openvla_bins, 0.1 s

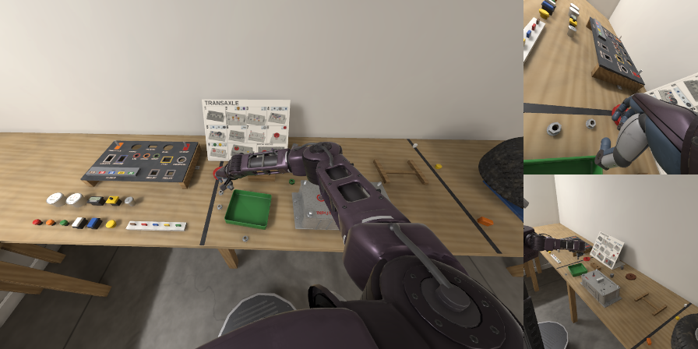R -153 45 735, 0 65 76, -76 -50 42, 19, tips 14 17 90, 14 62 91, 5 36 62, -8 33 55, -18 33 50. Base. Head -20 50. Camera 672, 0 -64 -77

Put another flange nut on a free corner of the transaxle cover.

121 127 132 128 131 132 62 128 128 128 128 128 128 128 128 128 128 128 128 128 128 128 128 128 128 128 128
